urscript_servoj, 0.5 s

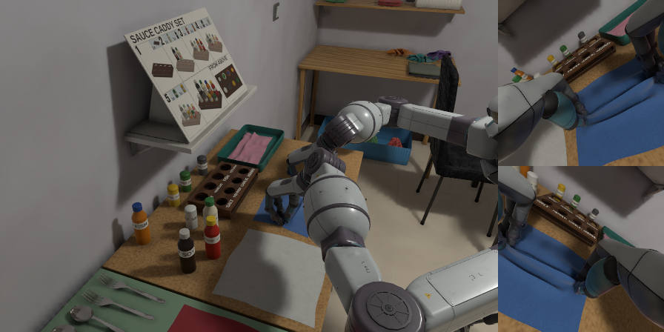R joints 115 42 -74 119 -130 91 -106, 736 -75 22, 0 1 -100, 100 -4 0, 0, tips 20 41 155, 28 58 153, 6 59 154. L joints 121 48 -81 119 54 -82 69, 743 113 22, 0 0 -100, -100 4 0, 0, tips 21 -43 155, 30 -62 155, 6 -59 154. Torso joints 261. Base. Camera 525 982 768, 30 -79 -53, -94 -35 0
servoj([2.0098, 0.7279, -1.2926, 2.0707, -2.2667, 1.5947, -1.8511]) # right
rq_move(255) # right
set_thumb([0.020, 0.041, 0.155]) # right
set_index([0.028, 0.058, 0.153]) # right
set_middle([0.006, 0.059, 0.154]) # right
servoj([2.1200, 0.8324, -1.4215, 2.0719, 0.9483, -1.4291, 1.2122]) # left
rq_move(255) # left
set_thumb([0.021, -0.043, 0.155]) # left
set_index([0.030, -0.062, 0.155]) # left
set_middle([0.006, -0.059, 0.154]) # left
set_torso([0.261])
set_base([0.000, 0.000, 0.0000])

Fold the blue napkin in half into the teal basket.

servoj([2.0141, 0.7274, -1.2922, 2.0694, -2.2688, 1.5981, -1.8527]) # right
rq_move(254) # right
set_thumb([0.025, 0.079, 0.140]) # right
set_index([0.028, 0.042, 0.145]) # right
set_middle([0.007, 0.052, 0.150]) # right
servoj([2.1213, 0.8318, -1.4199, 2.0697, 0.9444, -1.4308, 1.2110]) # left
set_thumb([0.025, -0.081, 0.140]) # left
set_index([0.029, -0.042, 0.146]) # left
set_middle([0.007, -0.051, 0.150]) # left
set_base([0.000, 0.000, -0.0001])
